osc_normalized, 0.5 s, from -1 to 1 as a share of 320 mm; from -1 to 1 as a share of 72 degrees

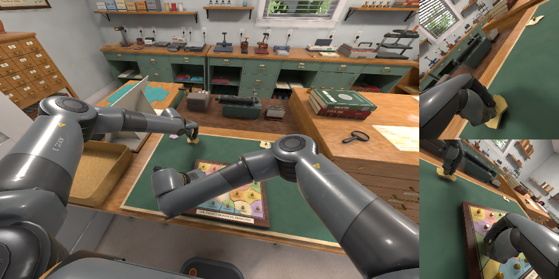R 409 111 869, 3 -3 -100, 75 -66 4, 5, tips 16 38 124, 25 61 125, 6 57 124, -14 43 57. L 702 200 865, 0 0 -100, -87 50 0, 2, tips 16 -35 123, 24 -52 125, 6 -55 125, -13 -40 58. Base. Camera 131 13 1441, 70 11 -71, 15 -99 0

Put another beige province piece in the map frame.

[0.004, -0.007, 0.064, 0.000, 0.000, 0.004, 0.42, 0.000, -0.036, 0.000, 0.003, 0.027, 0.000, 0.000, 0.042, 0.001, 0.000, -0.008, 0.025, -0.010, -0.009, 0.072, 0.007, 0.000, -0.016, 1.00, 0.000, 0.000, 0.000, 0.000, 0.000, 0.000, 0.000, 0.000, 0.000, 0.000, -0.005, -0.004, 0.000, 0.000, 0.000]
